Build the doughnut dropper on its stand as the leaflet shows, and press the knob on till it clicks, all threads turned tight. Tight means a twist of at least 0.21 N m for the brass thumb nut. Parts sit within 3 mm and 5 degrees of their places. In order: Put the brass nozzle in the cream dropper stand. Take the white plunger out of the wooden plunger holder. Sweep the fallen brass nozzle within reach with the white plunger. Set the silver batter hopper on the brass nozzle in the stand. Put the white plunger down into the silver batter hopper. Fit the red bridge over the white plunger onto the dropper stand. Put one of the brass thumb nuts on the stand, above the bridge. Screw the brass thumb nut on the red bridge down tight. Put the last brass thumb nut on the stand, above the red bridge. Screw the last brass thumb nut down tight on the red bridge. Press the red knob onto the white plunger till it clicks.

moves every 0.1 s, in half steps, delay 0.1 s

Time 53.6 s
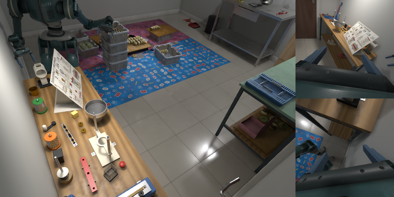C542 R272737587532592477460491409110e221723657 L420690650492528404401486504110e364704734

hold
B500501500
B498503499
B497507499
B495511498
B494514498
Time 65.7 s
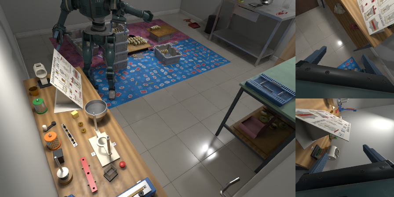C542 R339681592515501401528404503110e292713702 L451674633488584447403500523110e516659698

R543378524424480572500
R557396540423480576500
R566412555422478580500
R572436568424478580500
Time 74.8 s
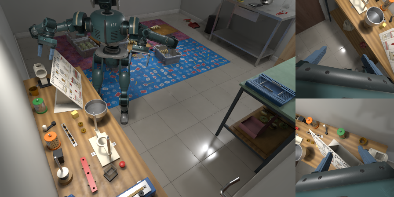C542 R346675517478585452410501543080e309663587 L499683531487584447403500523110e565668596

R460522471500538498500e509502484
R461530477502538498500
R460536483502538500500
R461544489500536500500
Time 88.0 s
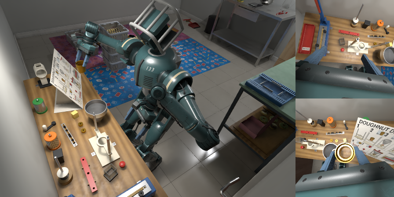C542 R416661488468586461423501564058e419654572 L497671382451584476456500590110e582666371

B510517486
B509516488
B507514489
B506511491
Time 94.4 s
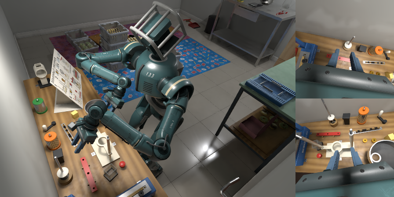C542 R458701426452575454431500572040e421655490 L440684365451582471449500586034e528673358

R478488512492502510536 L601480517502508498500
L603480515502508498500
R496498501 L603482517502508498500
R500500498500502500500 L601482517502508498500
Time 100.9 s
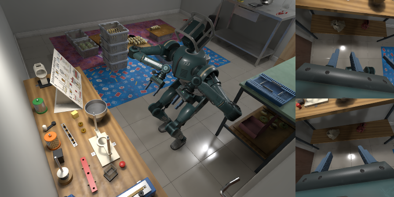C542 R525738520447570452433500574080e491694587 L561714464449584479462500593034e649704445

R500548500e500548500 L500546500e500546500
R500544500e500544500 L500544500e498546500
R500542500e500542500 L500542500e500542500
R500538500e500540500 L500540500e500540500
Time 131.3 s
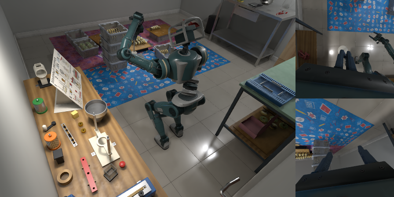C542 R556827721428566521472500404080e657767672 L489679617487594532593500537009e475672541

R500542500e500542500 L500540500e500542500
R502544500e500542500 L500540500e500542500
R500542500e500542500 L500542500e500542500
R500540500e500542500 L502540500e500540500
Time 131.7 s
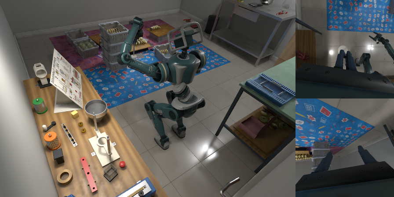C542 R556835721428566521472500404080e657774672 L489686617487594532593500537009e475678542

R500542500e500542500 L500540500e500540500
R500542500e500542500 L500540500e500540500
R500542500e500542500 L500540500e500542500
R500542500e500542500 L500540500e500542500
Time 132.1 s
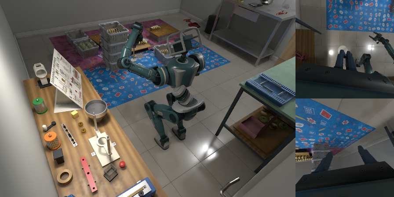C542 R556845721428566521472500404080e657785672 L489697617487594532593500537009e475689542

R500542500e500542500 L500542500e500542500
R500542500e500542500 L500544500e500542500
R500538500e500540500 L500540498e500540500
R500538500e500540500 L500538498e500540500
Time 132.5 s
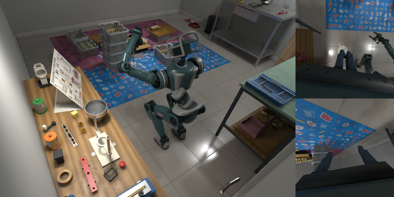C542 R556854721428566521472500404080e657794672 L489706617487594532593500537009e475698541

R500540500e500540502 L500536500e500538500
R500540500e500540502 L500538500e502540502
R500534500e502540502 L502532500e502536502
R500526500e504536501 L502526500e503532504
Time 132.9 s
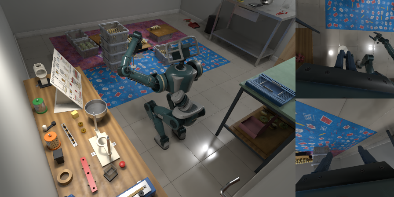C542 R556862721428566521472500404080e657802672 L489713617487594532593500537009e475707542

R500520500e502526502 L500518500e503522504
R500512500e500514500 L500512500e500512500
Re500504500
hold
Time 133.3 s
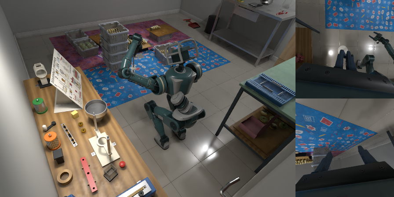C542 R556865721428566521472500404080e657806672 L489716617487594532593500537009e476710542

L500500500
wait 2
L493506507500498498500
L485514517498498498500
L474524532495496497500
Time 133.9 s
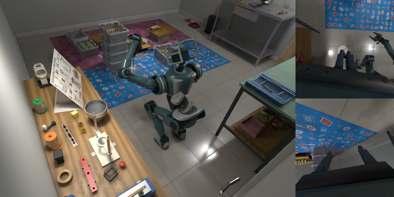C542 R556865721428566521472500404080e657806672 L488718618488594531592500538009e475710543

L463534542493494495500
L452548548491490494500
L448554549489490496500
L450560546489492498500
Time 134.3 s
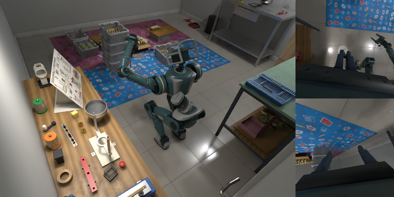C542 R556865721428566521472500404080e657806672 L479727628489597524590499543009e473711550

L452564546489492498500e492506534
L451568540489490498500e494504534
L452570536487492498500
L455574531487492498500
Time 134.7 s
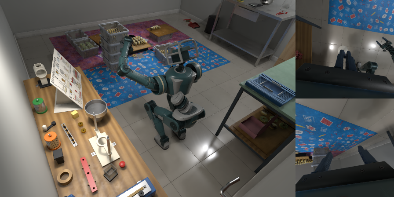C542 R556865721428566521472500404080e657806672 L468741637490598515587502549009e471713557

L455578529488492500500
L458578524488494500500
L459582520486494501500
L460584516486494503500
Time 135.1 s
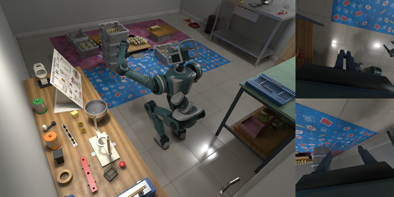C542 R556865721428566521472500404080e657806672 L459759643489599505585506553009e469717565

L461584512486496503500
L463586507486496503500e496518533
L466588505486496503500
L469586500484498503500
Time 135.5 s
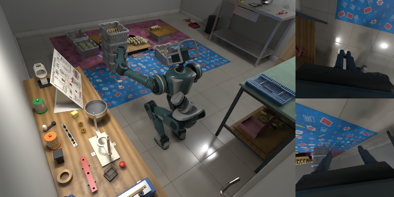C542 R556865721428566521472500404080e657806672 L451777645487599495583513554009e468722572

L471588496484498503500
L472588491485498505500
L471590487485500505500
L475586485485500505500
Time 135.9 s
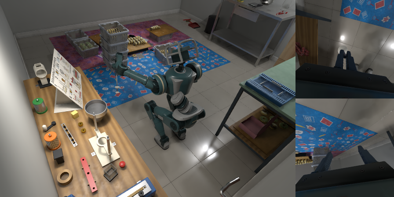C542 R556865721428566521472500404080e657806672 L445796643484597484582522553009e467729578

L476588482483500505500
L479588478483502505500
L483588473482504503500e498550519
L484586469482504503500
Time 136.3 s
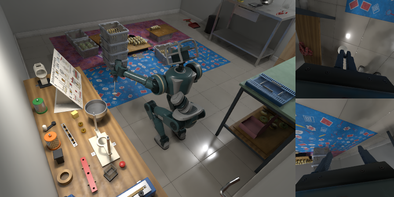C542 R556865721428566521472500404080e657806672 L441813639481595474582530549009e467736583

L486586468483504505500
L487584466483504505500
Re502500500 L488584460482504503500e502558512
L490582457482506503500
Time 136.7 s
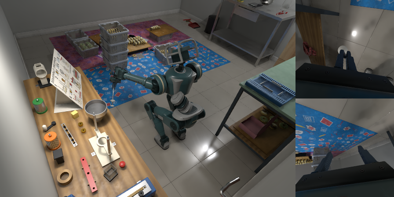C542 R556865721428566521472500404080e657806672 L438834631477590462582539542009e467749587

L491582455481508506500
L495580452481510506500
L496578448480510504500e509560502
L498576447480510504500
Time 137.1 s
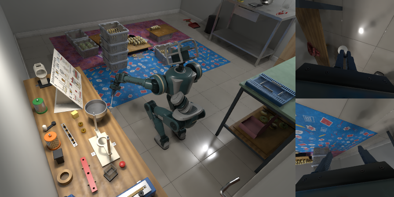C542 R556865721428566521472500404080e657806673 L436852621471583453583547531009e469761589

L500576445480510502500
L501572443480510502500e515558495
L502570438480512502500
L506570438480514502500
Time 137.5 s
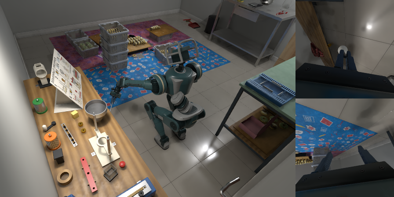C542 R556865721428566521472500404080e657806673 L436866611466576445584551519009e471770589

L509566439482514501500
L509564433480514502500e520556488
L511562433480516502500e524556485
L515562430480516500500
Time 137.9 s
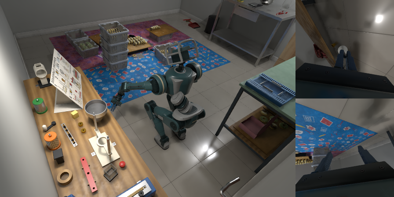C542 R556865721428566521472500404080e657806673 L439882595458567439585553501009e476785586

L515558430479518498500
L517554428479518498500e526554477
L519552429479518498500
L520550427479518498500
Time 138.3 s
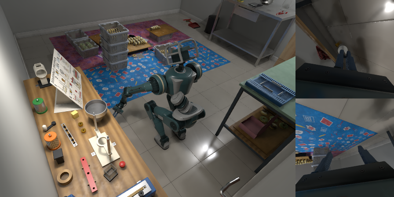C542 R556865721428566521472500404080e657806672 L442895580451559436584551482009e482796582

L523548428479520496500e534548475
L526546426478520494500e535548471
L528544423478520494500
L530540425480522494500
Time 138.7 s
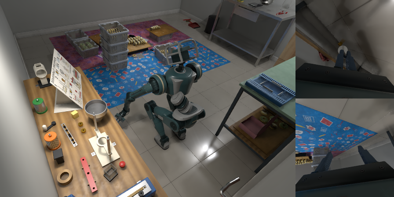C542 R556865721428566521472500404080e657806673 L447905564443552436582544462009e489805576

L532538424480522494500
L534536424480522492500
L538532423478522490500e545538461
L540530425480524490500e545536459
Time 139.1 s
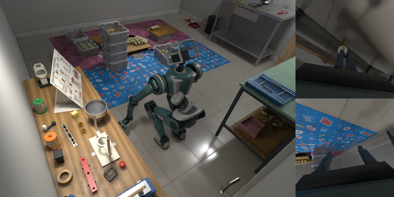C542 R556865721428566521472500404080e657806673 L455913548436547440576532444009e497813570

L542528423480524490500e548532462
L541526427480522490500e546528467
L545524426481522487500e548526464
L545518428481522487500e546522463
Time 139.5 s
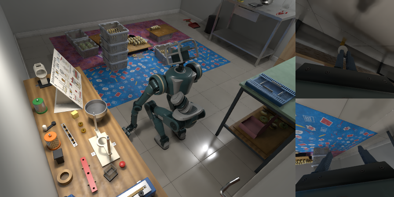C542 R556865721428566521472500404080e657806673 L464920532430545445567517428009e507819561

L544516434483520487500e544518465
L540512445484516489500e539516470
L530508457488514492500e532510475
L523504471491510496500
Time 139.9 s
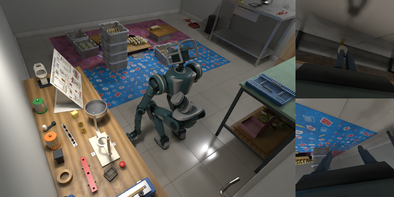C542 R556865721428566521472500404080e657806673 L473923520427546450558503418009e515822555

L515502481493506497500
L506500491
hold
hold
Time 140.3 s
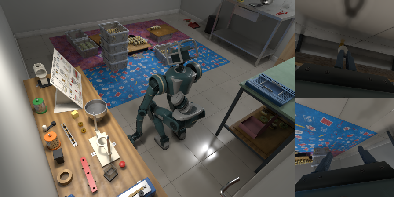C542 R556865721428566521472500404080e657806673 L475923517426546451555500417009e517823553

hold
hold
hold
L500496498
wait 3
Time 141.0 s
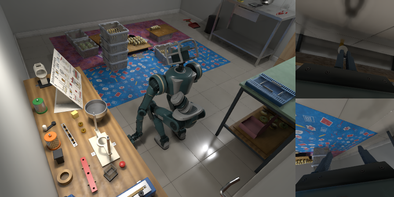C542 R556865721428566521472500404080e657806673 L475923517426546451555500417009e517823553

B500501500
B500503500
B500507500
B500511500
B500515500
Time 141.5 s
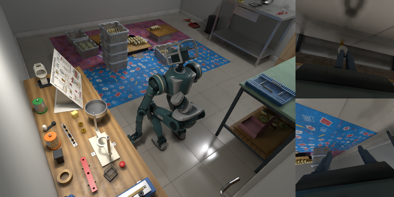C542 R555865720428566521472500404080e655806671 L473923516426546451555500417009e514823552

B500519500
B500522500
B500525500
B501527500
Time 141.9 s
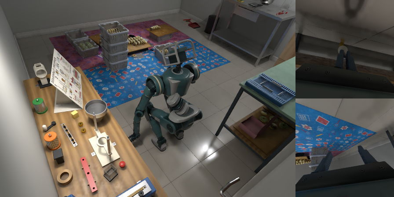C542 R548865715428566521472500404080e648806666 L466923511426546451556500417009e507823547

B501530501
B500533501
B500536500
B500537500
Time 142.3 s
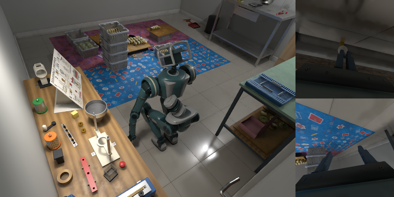C542 R536865708428566520473500404080e636806659 L455923504426546451556500417009e495823539

B501537500
B500539500
B500539500
B500540501
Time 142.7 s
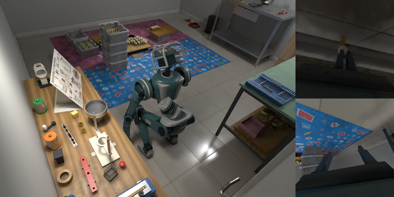C542 R523865699428566520473500404080e622806650 L441923495426546451556500417009e482823530

B501539501
B501538500
B500538500
B500537500
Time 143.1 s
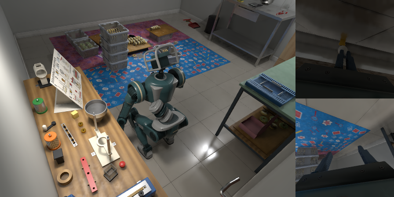C542 R510865691428566520473500404080e611806643 L429923487426546451556500417009e471823523

B500536500
B501534500
B500531500
B500528500
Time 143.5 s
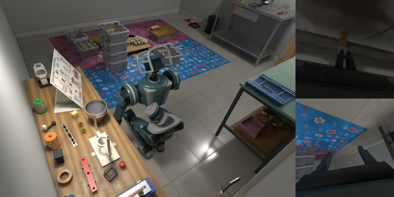C542 R496865682428566520473500404080e596806633 L415923477426546451556500417009e455823513

B500525501
B501522501
B501520500
B500516500
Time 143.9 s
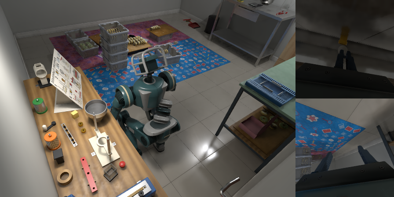C542 R487865676428566520473500404080e588806628 L406923471427546450556500417009e447823508

B500512500
B500508500
B500505500
hold
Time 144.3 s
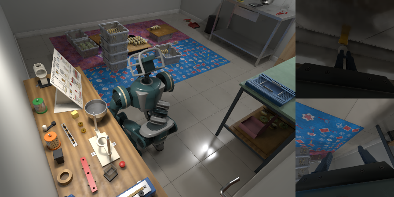C542 R483865673428566520473500404080e584806625 L402923469427546451556500417009e444823505

hold
hold
L500500500
hold
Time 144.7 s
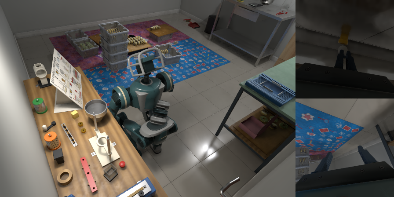C542 R483865673428566520473500404080e584806625 L402923469427546450556500417009e445823505

Le496498491
L500496500
Le496496489
L500498502
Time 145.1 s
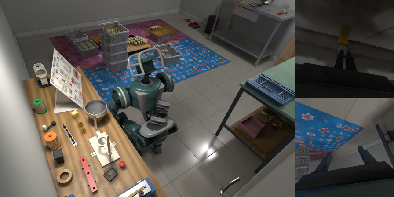C542 R483865673428566520473500404080e584806625 L402923469426547451556500417009e443822503

L503498504
L506500509
L506500511
L508500509
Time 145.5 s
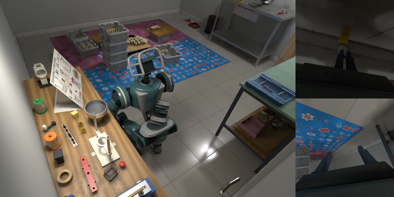C542 R483865673428566520473500404080e584806625 L403923470427546451556500417009e444823504

L506500509
L508502509
L508502509
L509502504
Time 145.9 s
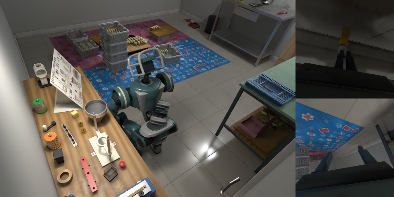C542 R483865673428566520473500404080e584806625 L405924472427546451556500417009e446823505

L509502504500500500500
L507506503501500496500
L498508500503502495500
L498512498505500493500
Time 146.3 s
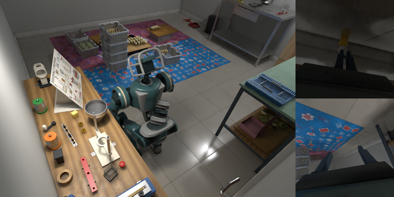C542 R483865673428566520473500404080e584806625 L406926472428549452556500417009e445823505

L498512498505500493500
hold
hold
hold
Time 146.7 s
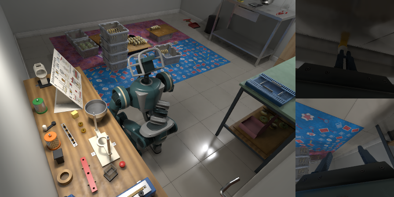C542 R483865673428566520473500404080e584806625 L405927472430553453556500417009e444823504

L500502502500500500500
L503504504
hold
hold
L500498500500498500500
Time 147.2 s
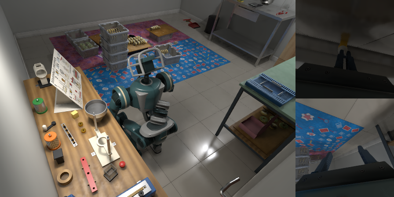C542 R483865673428566520473500404080e584806625 L406928473430554453556500417009e446823505

hold
hold
L500500500
B500496500
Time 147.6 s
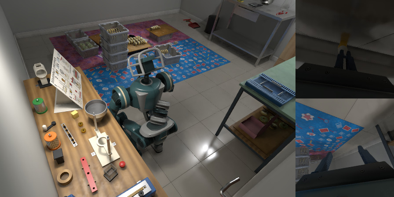C542 R483865673428566520473500404080e584806625 L406928473430554453556500417009e445823505

B500490500
B500482500
B500475500
B500470500
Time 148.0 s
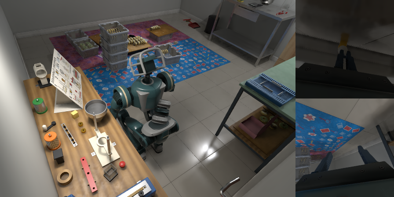C542 R487865676428566520473500404080e590806629 L410928476430553452556500417009e451823508

B500468500
B500467500
B500468500
B500470500
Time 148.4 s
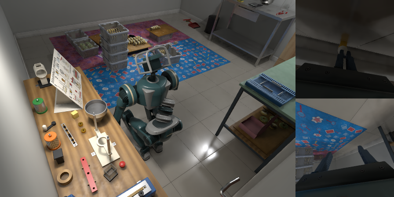C542 R499865684428566520473500404080e601806637 L421928483430553452556500417009e463823516

B500475500
B500480500
B500487500
hold
